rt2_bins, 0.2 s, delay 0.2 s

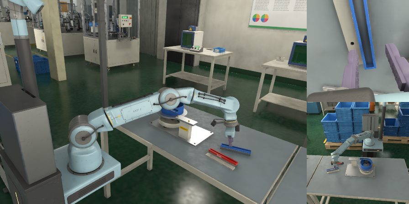R 671 -419 55, 7 -19 -98, -94 -34 0, 38. Base. Camera -348 -787 661, 68 63 -38, 69 -72 4

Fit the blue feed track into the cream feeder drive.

0 129 124 118 128 128 128 121 128 128 128
